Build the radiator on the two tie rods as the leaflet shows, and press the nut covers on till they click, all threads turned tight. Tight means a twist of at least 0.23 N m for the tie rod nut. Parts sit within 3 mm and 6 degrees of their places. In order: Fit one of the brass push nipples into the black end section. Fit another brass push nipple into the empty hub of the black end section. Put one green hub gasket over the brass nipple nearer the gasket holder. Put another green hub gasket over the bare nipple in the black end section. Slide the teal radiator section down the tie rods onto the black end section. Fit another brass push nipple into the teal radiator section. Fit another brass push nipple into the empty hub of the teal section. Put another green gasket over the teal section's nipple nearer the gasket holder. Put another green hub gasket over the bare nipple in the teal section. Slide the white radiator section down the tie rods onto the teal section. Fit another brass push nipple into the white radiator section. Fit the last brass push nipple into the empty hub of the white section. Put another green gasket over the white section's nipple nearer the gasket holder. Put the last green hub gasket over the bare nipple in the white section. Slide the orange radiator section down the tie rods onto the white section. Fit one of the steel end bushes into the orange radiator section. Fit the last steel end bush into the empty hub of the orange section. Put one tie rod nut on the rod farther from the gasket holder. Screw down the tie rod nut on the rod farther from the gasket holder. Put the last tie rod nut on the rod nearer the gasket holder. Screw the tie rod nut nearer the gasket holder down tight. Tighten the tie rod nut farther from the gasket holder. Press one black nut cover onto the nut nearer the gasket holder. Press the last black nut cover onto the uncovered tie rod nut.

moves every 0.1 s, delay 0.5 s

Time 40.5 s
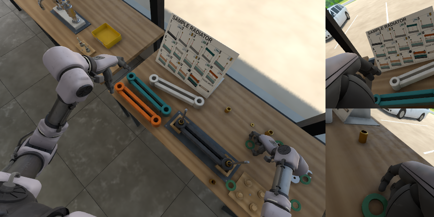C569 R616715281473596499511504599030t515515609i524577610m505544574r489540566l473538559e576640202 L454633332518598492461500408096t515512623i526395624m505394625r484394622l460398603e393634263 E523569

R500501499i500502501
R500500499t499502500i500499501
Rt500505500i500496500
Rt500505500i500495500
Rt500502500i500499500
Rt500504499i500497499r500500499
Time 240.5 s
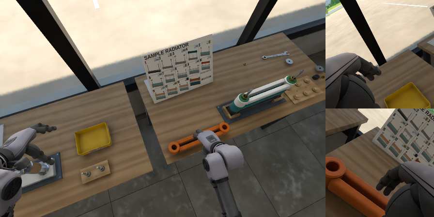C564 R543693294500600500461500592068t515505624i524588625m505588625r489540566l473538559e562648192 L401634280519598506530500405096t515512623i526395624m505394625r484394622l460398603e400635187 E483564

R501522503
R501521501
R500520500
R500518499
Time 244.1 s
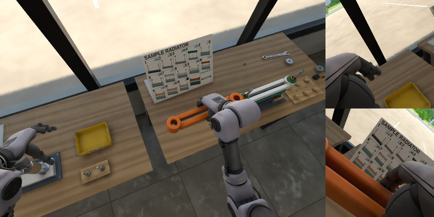C564 R542650322500600500459500591050t515514624i523580625m505579625r488543555l472540550e566651238 L401634280519598506530500405096t515512623i526395624m505394625r484394622l460398603e400635187 E483564

R550500526
R552502527500499501500
R553502528
R552501527501499500500
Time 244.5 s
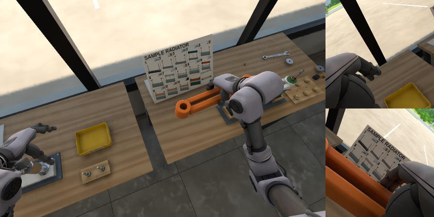C564 R552637332500600500457500590050t515514624i523580625m505579625r488543555l472540550e584643253 L401634280519598506530500405096t515512623i526395624m505394625r484394622l460398603e400635187 E483564

R546501524
R536500519
R522499511
hold
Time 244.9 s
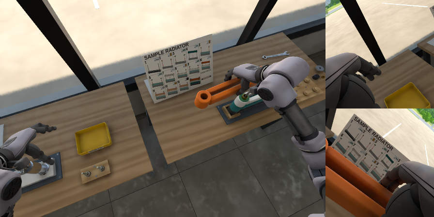C564 R573638343500600499456501590050t515514624i523580625m505579625r488543555l472540550e618621254 L401634280519598506530500405096t515512623i526395624m505394625r484394622l460398603e400635187 E483564

hold
hold
R500498501 B500499499
B501490491
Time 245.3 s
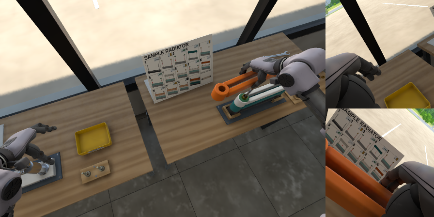C564 R590638351500600499455501589050t515514624i523580625m505579625r488543555l472540550e629606255 L401634280519598506530500405096t515512623i526395624m505394625r484394622l460398603e400635187 E483564

B504477478
B506465467
B507465467
B505475477
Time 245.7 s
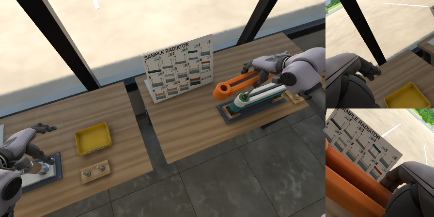C564 R591638352500600500455500589050t515514624i523580625m505579625r488543555l472540550e630604255 L401634280519598506530500405096t515512623i526395624m505394625r484394622l460398603e400635187 E483564

hold
hold
hold
hold
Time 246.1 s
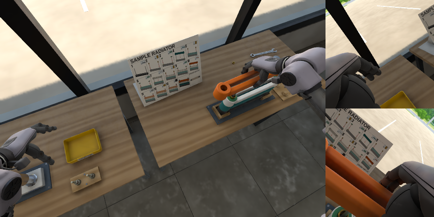C564 R591638352501600500455500589050t515514624i523580625m505579625r488543555l472540550e627604255 L401634280519598506530500405096t515512623i526395624m505394625r484394622l460398603e398635185 E483564

hold
hold
R509498509
R519497518500499500500
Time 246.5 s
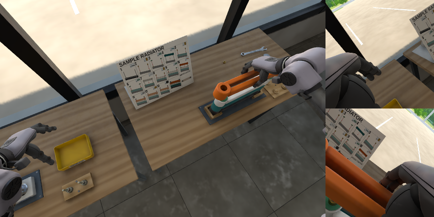C564 R590639352500600500455500589050t515514624i523580625m505579625r488543555l472540550e630604255 L401634280518598506530500405096t515512623i526395624m505394625r484394622l460398603e400635188 E483564

R527497526
R530497529500499500500
R526498526500499500500
R521498521
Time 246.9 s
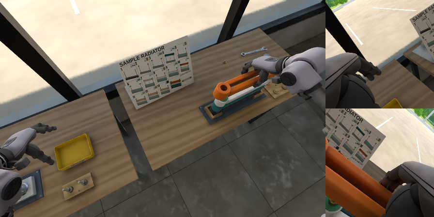C564 R591638352500600500455500589050t515514624i523580625m505579625r488543555l472540550e629604255 L401634280519598506530500405096t515512623i526395624m505394625r484394622l460398603e400635187 E483564

R512498511
hold
hold
R500498501
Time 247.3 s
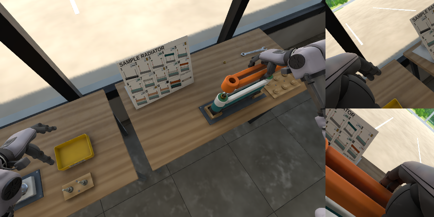C564 R602638362500600499454500589050t515514624i523580625m505579625r488543555l472540550e623608262 L401634280519598506530500405096t515512623i526395624m505394625r484394622l460398603e400635187 E483564

hold
R500499501
R500509500500499500500
R499519499
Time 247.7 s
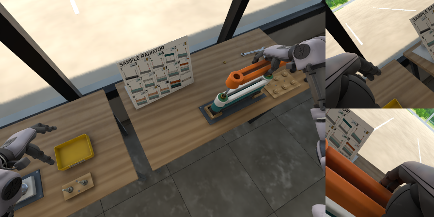C564 R606638366500600499454500589050t515514624i523580625m505579625r488543555l472540550e619609267 L401634280519598506530500405096t515512623i526395624m505394625r484394622l460398603e400635187 E483564

R499524499500499500500
R499523500m500483495
R500527501
R500534500
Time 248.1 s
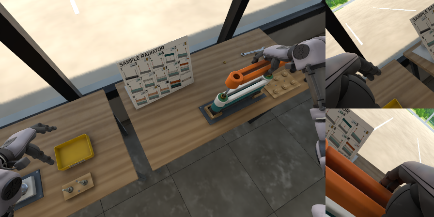C564 R606639366500600500454500589050t515514624i523580625m505579625r488543555l472540550e619610267 L401634280519598506530500405096t515512623i526395624m505394625r484394622l460398603e400635187 E483564

R500532500
R500524500
R501514501
R501510501
